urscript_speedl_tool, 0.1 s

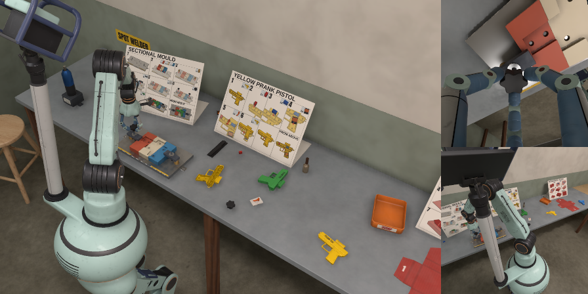R -396 1347 1567, -1 100 0, -20 0 -98, 30, tips 0 -25 146, 20 11 146, -19 11 146. Base. Camera 1444, 0 68 73, 100 0 0

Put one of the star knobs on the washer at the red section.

speedl(in_tool([0.000, 0.000, 0.000, 0.00, 0.00, 0.00]), a=5)
rq_move(227)
set_thumb([0.000, 0.000, 0.000])
set_index([0.000, 0.000, 0.000])
set_middle([0.000, 0.000, 0.000])
set_base([0.000, 0.000, 0.00])
